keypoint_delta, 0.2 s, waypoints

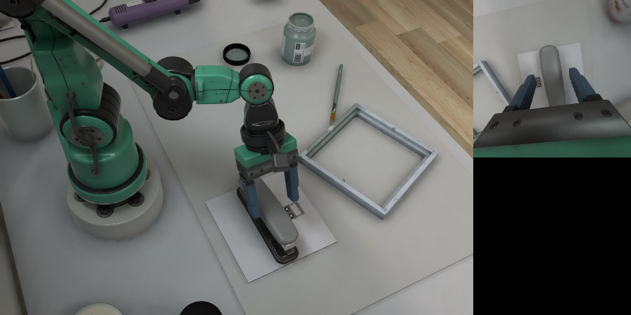R 64 593 382, 18 92 -35, -89 0 -45, 51. Camera 682, 2 79 61, 100 -2 0

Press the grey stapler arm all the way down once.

R503500493465500481537500517
